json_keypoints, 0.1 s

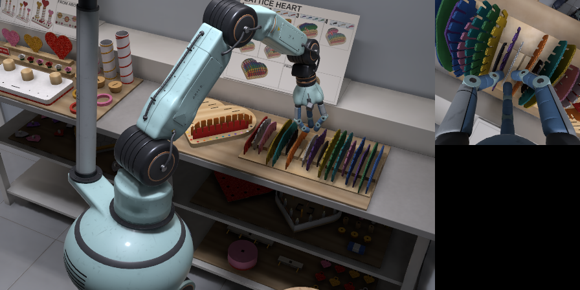R 545 -16 908, 6 -21 -97, -31 92 -22, 15, tips 0 -15 147, 13 8 147, -13 8 147. Base. Camera -546 -914 1906, 49 62 -61, 78 -62 0
{"arm": {"points": [536.8, 10.2, 1025.3, 549.9, -31.8, 912.3, 539.2, 0.7, 904.4], "thumb": [0.0, -15.4, 146.7], "index": [13.4, 8.1, 147.0], "middle": [-13.4, 8.1, 146.7]}, "base": [0.0, 0.0, 0.000]}

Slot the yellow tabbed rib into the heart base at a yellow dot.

{"arm": {"points": [553.6, -24.3, 1023.6, 571.7, -67.3, 911.7, 558.3, -36.1, 903.0], "index": [13.0, 8.0, 146.9], "middle": [-13.3, 8.1, 146.8]}, "base": [-0.1, -0.1, 0.000]}
